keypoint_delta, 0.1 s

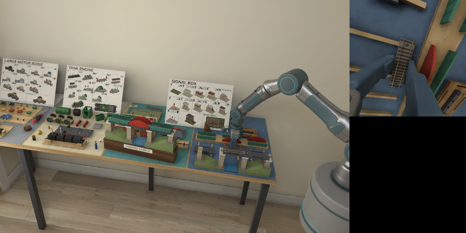R 400 1088 1493, 2 99 10, 17 -10 98, 30. Base. Camera 1102, 3 52 86, 100 -5 0

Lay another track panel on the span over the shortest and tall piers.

R500498500505496530495502470 B500500500
